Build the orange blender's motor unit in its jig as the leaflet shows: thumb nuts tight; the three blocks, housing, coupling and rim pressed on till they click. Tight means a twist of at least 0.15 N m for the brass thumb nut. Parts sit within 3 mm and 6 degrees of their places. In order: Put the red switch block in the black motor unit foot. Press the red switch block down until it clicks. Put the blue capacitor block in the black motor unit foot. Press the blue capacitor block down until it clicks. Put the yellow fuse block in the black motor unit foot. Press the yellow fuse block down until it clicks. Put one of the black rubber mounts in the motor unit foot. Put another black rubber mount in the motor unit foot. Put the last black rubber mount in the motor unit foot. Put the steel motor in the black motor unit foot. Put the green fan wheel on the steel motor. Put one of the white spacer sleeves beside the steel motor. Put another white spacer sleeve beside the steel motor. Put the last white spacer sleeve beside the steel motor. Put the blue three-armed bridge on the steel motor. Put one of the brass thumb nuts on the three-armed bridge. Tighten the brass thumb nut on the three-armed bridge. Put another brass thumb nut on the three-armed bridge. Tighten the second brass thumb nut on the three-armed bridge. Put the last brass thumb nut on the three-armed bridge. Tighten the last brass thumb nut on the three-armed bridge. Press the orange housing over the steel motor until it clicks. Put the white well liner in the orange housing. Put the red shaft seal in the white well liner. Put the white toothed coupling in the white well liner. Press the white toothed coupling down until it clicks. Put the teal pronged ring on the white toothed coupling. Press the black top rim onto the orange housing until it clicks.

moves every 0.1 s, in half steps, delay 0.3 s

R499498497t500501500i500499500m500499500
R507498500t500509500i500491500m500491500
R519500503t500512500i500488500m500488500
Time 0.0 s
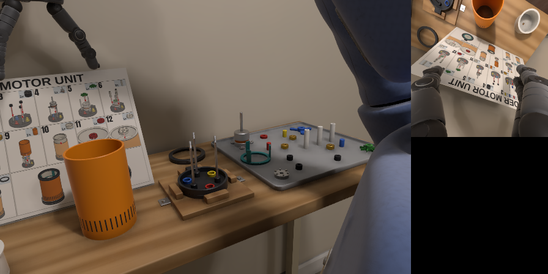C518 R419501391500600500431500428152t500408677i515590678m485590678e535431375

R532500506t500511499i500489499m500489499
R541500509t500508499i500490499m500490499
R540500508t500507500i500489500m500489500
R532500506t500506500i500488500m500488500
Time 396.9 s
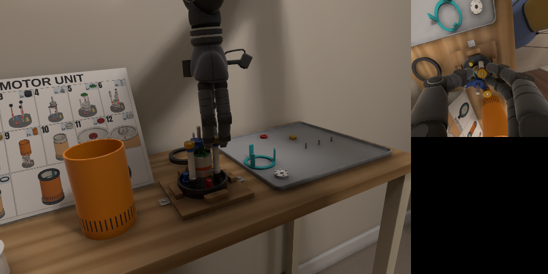C518 R500541382500600500513500401026t500475676i515524678m485524678e558413462

R498498496500456500500
R499496494500466500500
R500496497500478500500
R500498497500488500500
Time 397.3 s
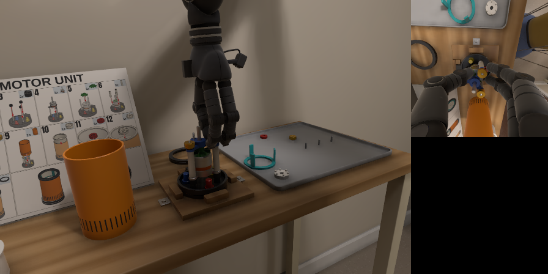C518 R500541382500600500544500410026t500475676i515524678m485523678e558412461

hold
hold
hold
hold
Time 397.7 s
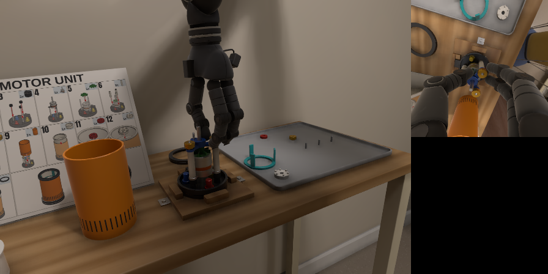C518 R500540382500600500560500420026t500475676i515524678m485523678e557411461

R501498496t500499500
Rt500503500i500497500m500497500
Rt500504500i500496500m500496500
Ri500496500
R501498496t500505500i500496500m500496500
Rt500505500i500496500m500496500
Rt500505500i500496500m500496500
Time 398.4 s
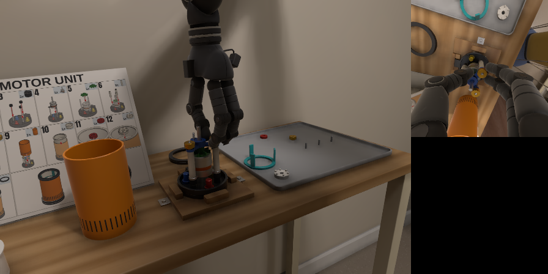C518 R500540382500600500560500420022t500477677i515521678m485521678e557411461

Rt500506500i500501500m500496500
Rt500506500i500501500m500501500
Rt500506499
Rt500507499
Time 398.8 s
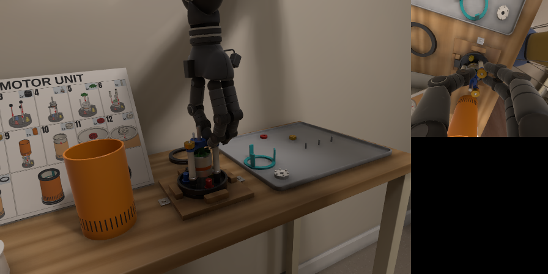C518 R500540382500600500560500420015t500481677i515518678m485517678e557411461

Rt500506498i500496499m500495499
Rt500516492i500487495m500486495
Rt500525486i500479491m500478491
Rt500528484i500478491m500477490
R501498496502502501500
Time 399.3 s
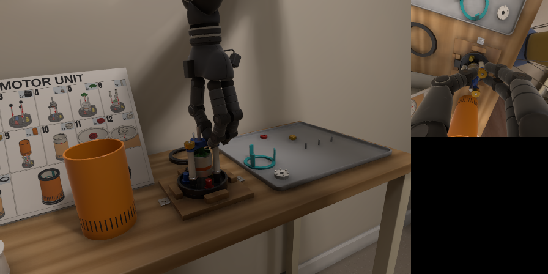C518 R500540382500600500560500420011t500486677i515520678m485518678e557411461

R501496496502518501500
R501496496500532500500
R502496497500540500500i500481492
R502496497500538500500e509502504
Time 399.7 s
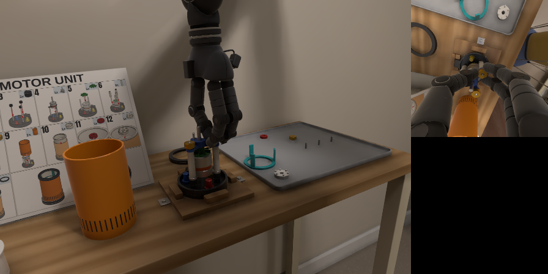C518 R500541382500600500559500420005t500488676i515516677m485514677e557411461

R501498496500524500500
hold
R501496496
hold
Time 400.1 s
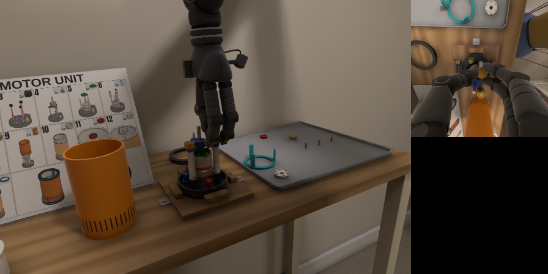C518 R500541382500600500536500407005t500488676i515515677m485514677e558412461

hold
Rt500514494i500490497m500489496
Rt500499500i500499500m500499500
Rt500499500i500501500m500501500
Rt500498500i500503500m500503500
Rt500498499i500504499m500504499
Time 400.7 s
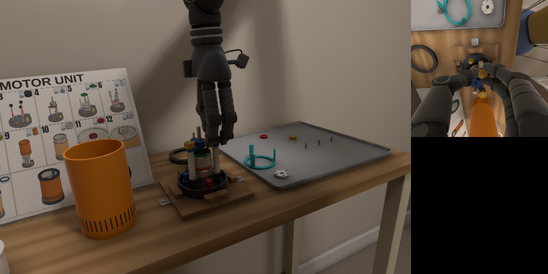C518 R500541382500600500533500406006t500487676i515516677m485515677e558412462

Rt500491499i500508500m500508500
Rt500490499i500509500m500508500
Rt500492500i500507501m500504501
Rt500497501i500500501
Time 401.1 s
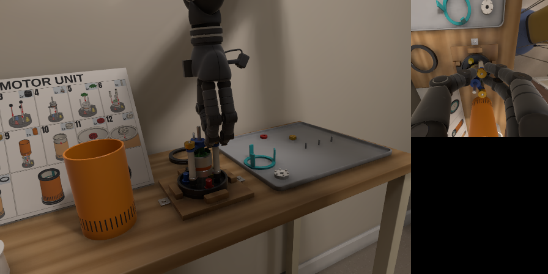C518 R500541382500600500533500406013t500483676i515520677m485518677e558412461

Rt500500501
R500498497i500497500
hold
Ri500499500
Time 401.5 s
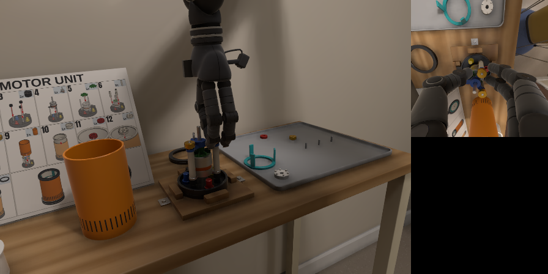C518 R500541382500600500533500405028t500474676i515526678m485524678e558412462

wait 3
R500498497500484500500
R500498497500466500500
R498498496500460500500
R499498494500462500500t500505500i500496500m500496500
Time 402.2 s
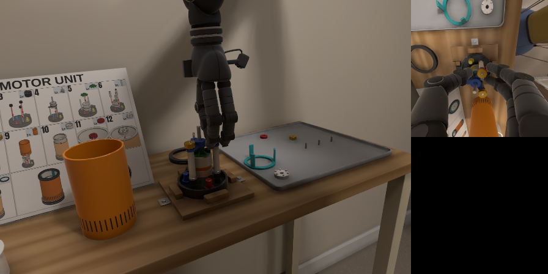C518 R500541382500600500533500405026t500475677i515524678m485523678e558412462

R499496494502476501500i500495500m500495500
R500496497t500505500i500495500
Rt500506500i500495500m500495500
Rt500506499i500495500m500495500
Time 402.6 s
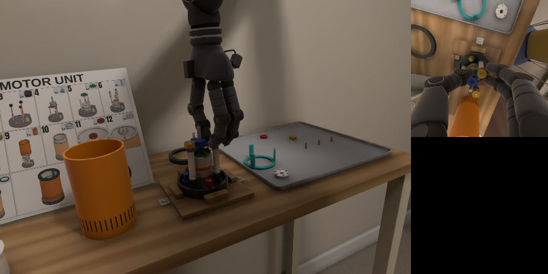C518 R500541382500600500559500419023t500477677i515522678m485522678e558412461

Rt500506500i500499500m500501500
Rt500506500i500501500m500501500
Rt500506500
Rt500505497i500495498m500495498
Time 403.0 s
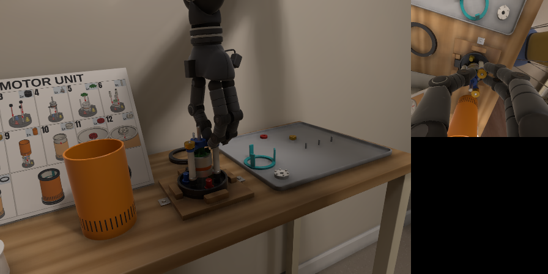C518 R500541382500600500560500420013t500482677i515518679m485518678e557411461

Rt500515492i500485494m500486495
Rt500524486i500477490m500478491
Rt500521489i500481493m500482493
R501496496500502500500t500522489i500482493
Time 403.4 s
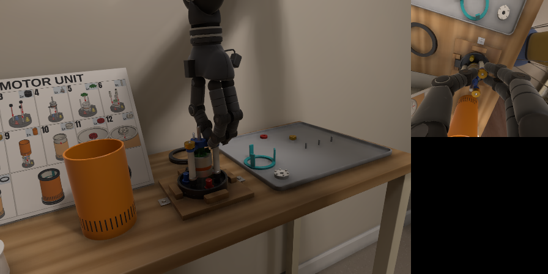C518 R500541382500600500560500420010t500486677i515518678m485518678e557411461

R501496496500516500500t500524488i500480492m500481492
R500496497500532500500t500527486i500478491m500479491e505502504
R501496498500540500500
R502496497500538500500i500478490
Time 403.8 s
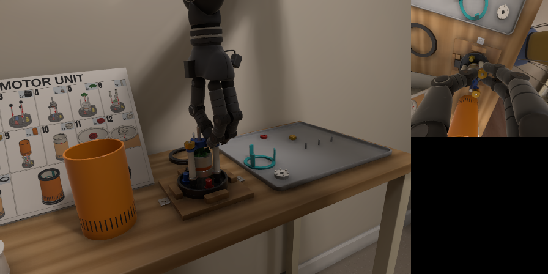C518 R500541382500600500558500418007t500487676i515516677m485516677e557412461

R501496496500524500500
hold
hold
hold
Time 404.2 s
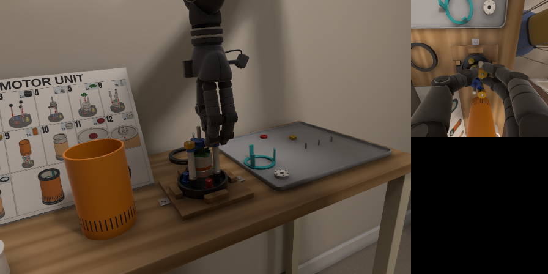C518 R500541382500600500534500406005t500487676i515514677m485515677e558413462

hold
Rt500514494i500490496m500490496
Rt500501500i500499500m500499500
Rt500499500i500501500m500501500
Rt500498500i500503500m500502500
Rt500497499i500504499m500503499
Rt500492499i500508500m500508500
Rt500490499i500508500m500509500
Rt500493501i500507501m500505501
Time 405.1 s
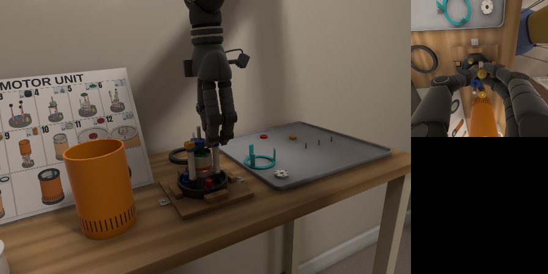C518 R500540382500600500533500405009t500485677i515516678m485516678e558413462

Rt500497501i500502501m500501501
Ri500499500
R500498497500490500500i500498500m500499500
R500498497500474500500
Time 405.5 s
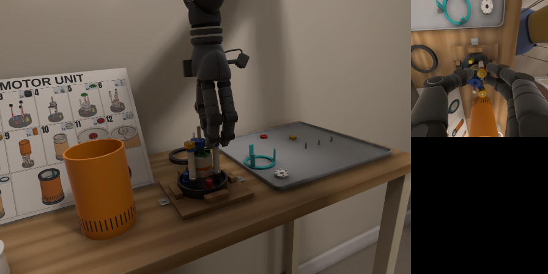C518 R500540382500600500533500405027t500475676i515525678m485525678e558413462

R500498497500464500500e497490498
R499498494500460500500
R498498496500468500500t500505500i500495500m500495500
hold
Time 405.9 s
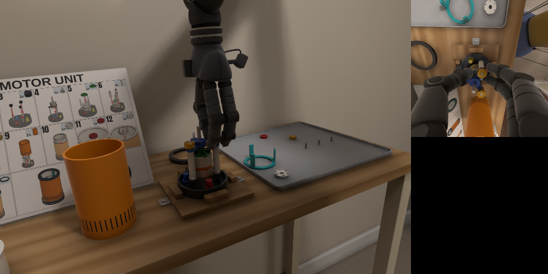C518 R500541382500600499538500408027t500475677i515524678m485524678e558413462

Rt500505500i500495500m500495500
R501496496t500506500i500495500m500495500
Rt500506500i500495500m500495500
Rt500506500i500494500m500499500
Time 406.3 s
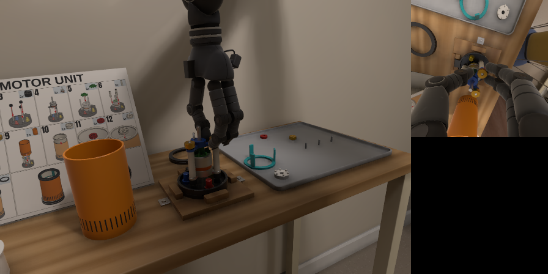C518 R500541382500600500560500420021t500477677i515521678m485521678e557411461

Rt500506499i500500499
Rt500502499i500498499m500498499
Rt500511495i500490496m500489496
Rt500521489i500480492m500481492
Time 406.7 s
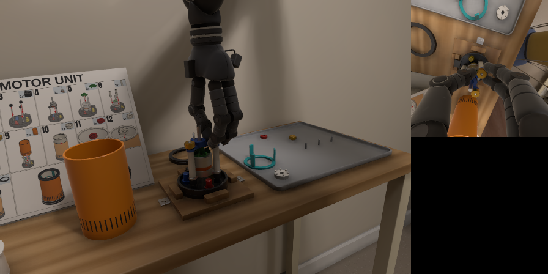C518 R500541382500600500560500420012t500483677i515517679m485517679e557411461

Rt500529484i500475489m500476489
Rt500523488i500480491m500481492
R500496497502508501500t500519491i500484493m500485494
R500496497502524501500
R501496498500536500500
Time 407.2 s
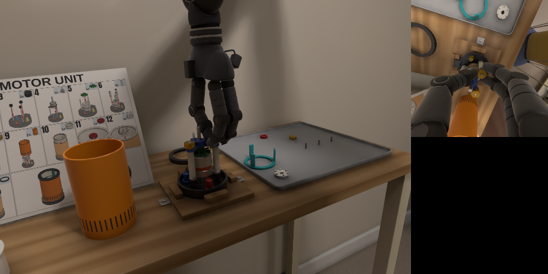C518 R500541382500600500560500420006t500486676i515515678m485515677e557411461

R501496498500542500500t500521490i500483493m500484493
R501498498500532500500t500520491i500484494m500484494
R501498496500514500500t500519491
Rt500521490i500483493m500482493
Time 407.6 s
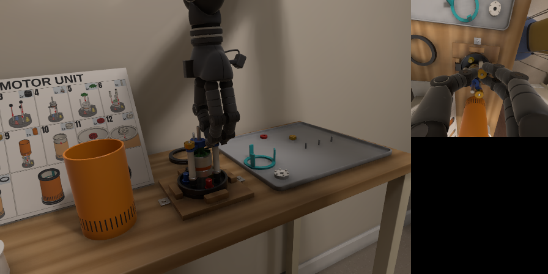C518 R500541382500600500542500409006t500486676i515514677m485515677e558412461

Rt500524487i500481491m500480491
Rt500527485i500479490m500478490
hold
Rt500526486
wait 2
Rt500514494i500489496m500489496
Rt500501500i500499500m500499500
Rt500499500i500501500m500501500
Rt500498500i500503500m500503500
Rt500497499i500504499m500503499
R500498497t500492500i500508500m500508500
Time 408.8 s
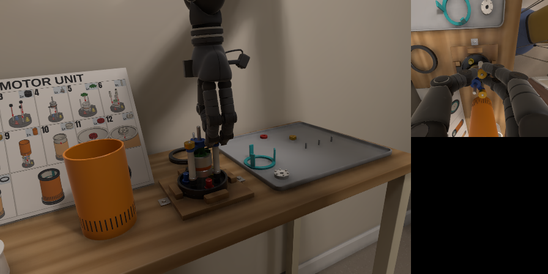C518 R500541382500600499533499405007t500485676i515514678m485516678e559413462

Rt500491500i500508500m500509500
Rt500494500i500507500m500505500
Ri500503500m500501500
Ri500500501
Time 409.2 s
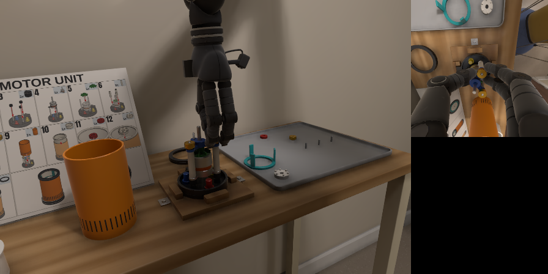C518 R500541382500600499532500405019t500479676i515520678m485521678e559413462

R500498497501490498500i500499500
R500498497501474498500e494490498
R498498496500464500500
R499498494500460503500
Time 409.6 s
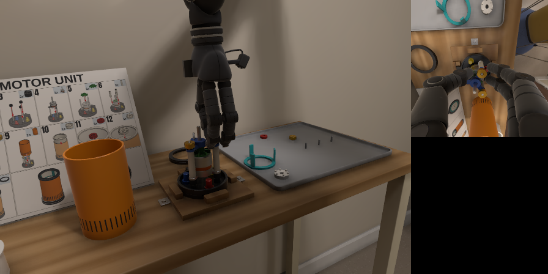C518 R500541382500600499533500406026t500475676i515525678m485524678e559413462

R501498496500468500500t500504500i500496500m500496500
R500496497500486500500
Ri500496500m500496500
Rt500504500i500496500m500496500
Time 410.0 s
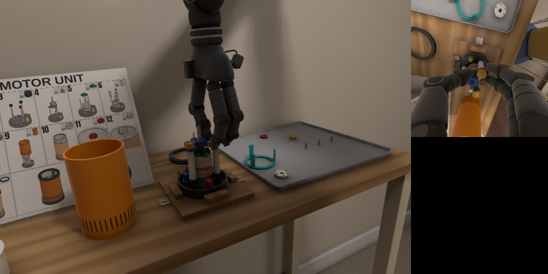C518 R500541382500600500557500418026t500476676i515524678m485524678e557411461

Rt500504500i500496500m500496500
Ri500496500m500496500
Rt500504500i500501500m500499500
Rt500504500i500501500m500501500
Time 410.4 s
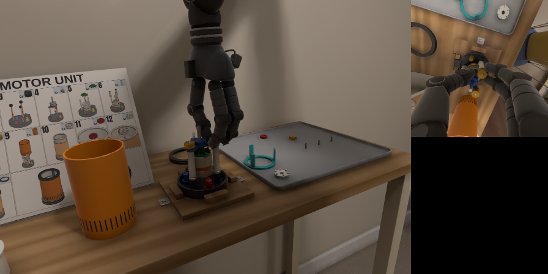C518 R500541382500600500560500420017t500480676i515519678m485519678e557411461

Rt500505500
Rt500505500
Rt500501500i500499500m500499500
Rt500510495i500491497m500491497
Rt500520489i500482493m500482493
Rt500524487i500481492m500481492
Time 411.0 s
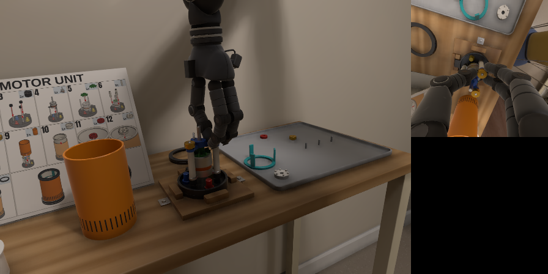C518 R500541382500600500560500420012t500485677i515519678m485519678e557411461

R501496496500508500500t500525486i500480491m500480491
R501496496500526500500t500526486i500480491m500480491
R502496497500538500500
R502496497500540500500m500482492e506502502
R502496497501530498500
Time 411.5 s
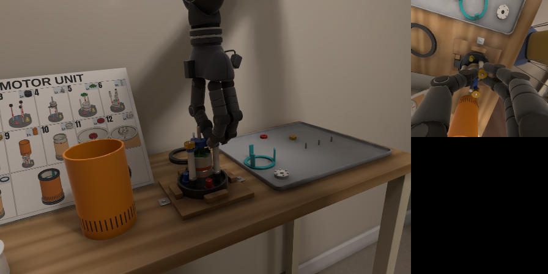C518 R500541382500600500558500418007t500487675i515516677m485516677e558411461

R501494496500514500500
hold
hold
hold
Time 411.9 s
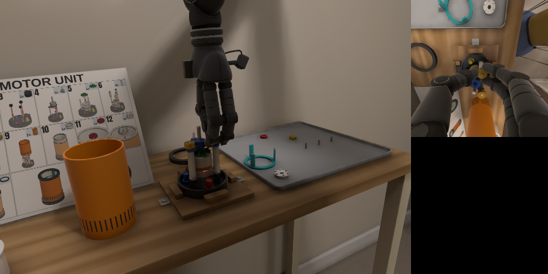C518 R500541382500600500534500406005t500487675i515514677m485514676e558412461

hold
Rt500513494i500491497m500491497
Rt500501500i500499500m500499500
Rt500499500i500501500m500501500
Rt500498500i500503500m500502500
R500498497t500497499i500504499m500504499
Rt500493500i500507500m500507500
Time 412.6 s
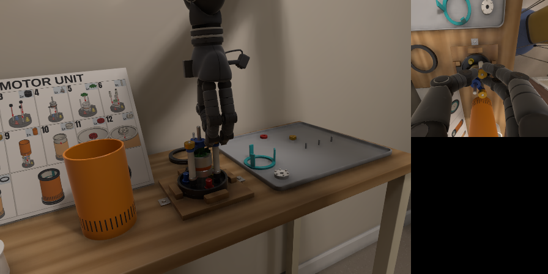C518 R500541382500600499533500406007t500486676i515515677m485515677e558412462

Rt500491500i500508501m500509501
Rt500493500i500507501m500506501
Rt500497500i500502501m500502501
hold
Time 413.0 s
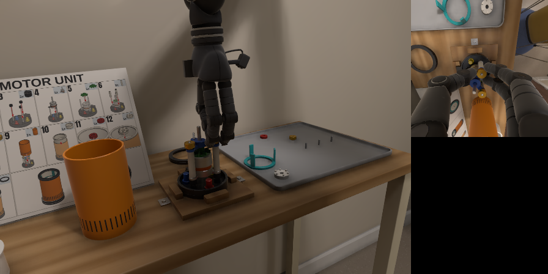C518 R500541382500600499533500406015t500481676i515519677m485519677e558412462

R500498497501492498500
R500498497501474498500i500499500m500499500
R498496496500462500500
R499496494500460500500
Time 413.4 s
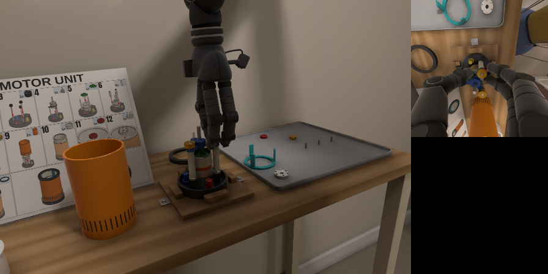C518 R500541382500600499533500406027t500475676i515525678m485524678e559412462

R501498496502470501500t500504500i500495500m500495500
R500498497502486501500
Ri500495500
Rt500504500i500495500m500495500
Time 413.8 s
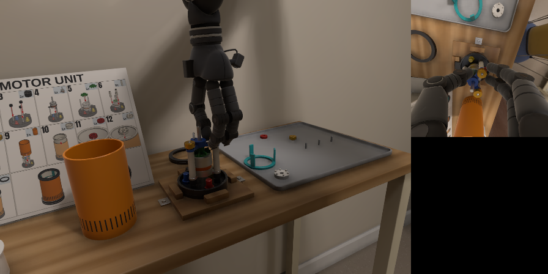C518 R500540382500600500555500416026t500475676i515524678m485524678e557411461

Ri500495500m500495500
Rt500504500i500495500m500495500
Rt500504501i500501500m500501500
Rt500504500i500501499
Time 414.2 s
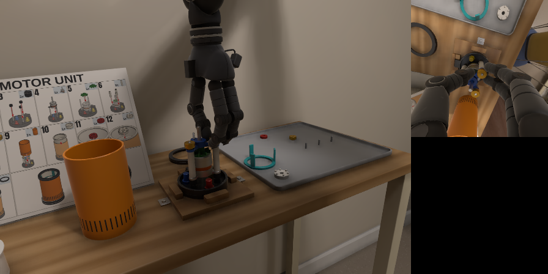C518 R500541382500600500560500420018t500478676i515519678m485519678e557411461

Rt500505500
Rt500506500
Rt500501500m500498500
Rt500510495i500491497m500490496
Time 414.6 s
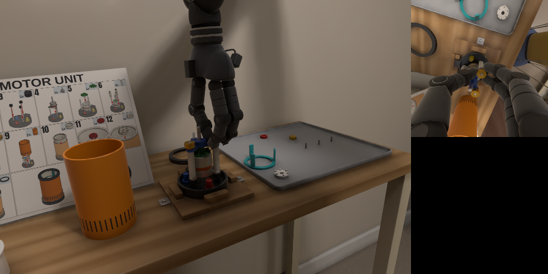C518 R500540382500600500560500420013t500483677i515518678m485518678e557411461

Rt500520489i500482493m500481493
Rt500522488i500482493m500482492
R501498496500508500500t500520490i500484494m500484494
R501496496500526500500t500522488i500483493m500482492
R502496497500538500500t500525486i500481492m500480491
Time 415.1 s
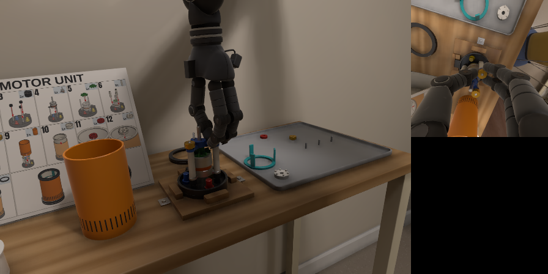C518 R500541382500600500560500420008t500486676i515516677m485517678e557411461

R502498497500540500500t500526485i500480491m500479490
R502496497500532500500m500480491e508500503
Rt500525486
R501496496500504500500
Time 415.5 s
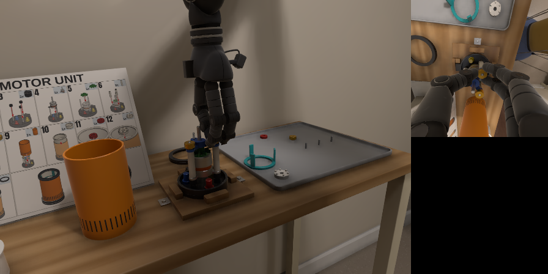C518 R500541382500600500542500409005t500487675i515515677m485515677e558412461

hold
hold
hold
Rt500513494i500490496m500490496
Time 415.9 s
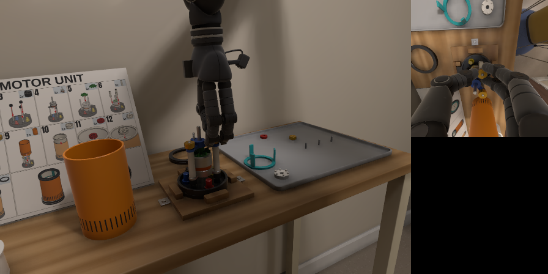C518 R500541382500600500533500406005t500487675i515514677m485515677e558412462

Rt500499500i500499500m500499500
Rt500499500i500501500m500501500
Rt500498500i500503500m500502500
Rt500498500i500504500m500504500
Rt500493500i500507500m500507500
Rt500491500i500509500m500508500
Ri500508501m500505501
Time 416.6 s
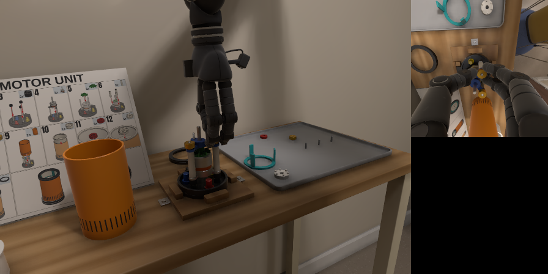C518 R500541382500600500533500405010t500484676i515516677m485517677e558412462

Ri500502501m500501501
hold
R500498497500490500500
R498498496500474500500
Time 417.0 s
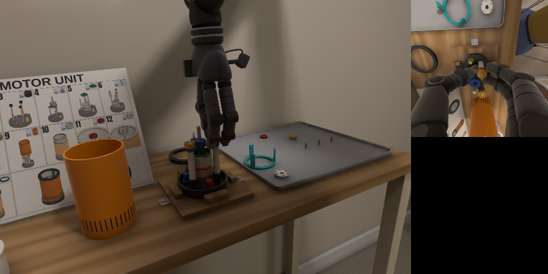C518 R500541382500600500533500405026t500476676i515524677m485524677e558412462

R499498494500464500500
R499498494500460500500
R500498497500468500500t500504501i500495500m500495500
hold
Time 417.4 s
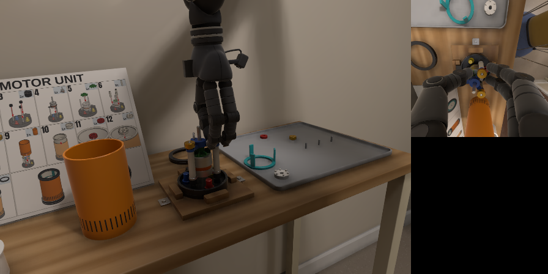C518 R500541382500600500541500409027t500475676i515524678m485524678e558412462

Rt500504500i500495500m500494500
R501496496502500501500t500506500i500495500m500494500
Rt500506500i500495500m500494500
R498498496t500505500i500495500m500500499
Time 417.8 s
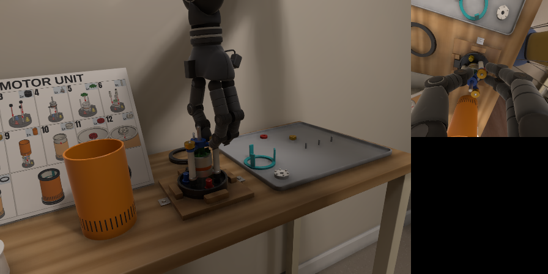C518 R500541382500600499560500420021t500477677i515521678m485520678e558411461

Rt500506500i500499500m500501499
Rt500505498i500496498m500494498
R500498497t500515493i500487495m500484495
Rt500524487i500478491m500477491
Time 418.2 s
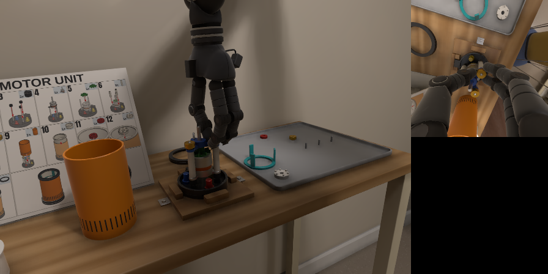C518 R500541382500600500560500420012t500482677i515516678m485517679e557411461

R500498497500508500500t500525486i500478490m500477490
R500496497500526500500t500520490i500484493m500483493
R501496498500538500500t500518491e506500502
R501498498500540500500
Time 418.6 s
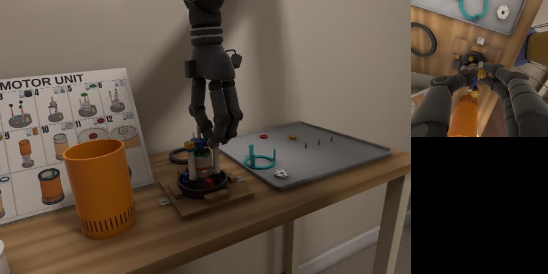C518 R500541382500600500560500420007t500485676i515515678m485515678e557411461

R502496497500530500500i500485494
R501496496500514500500
Rt500521489i500484493m500482492
R500496497t500524488i500483492m500479491
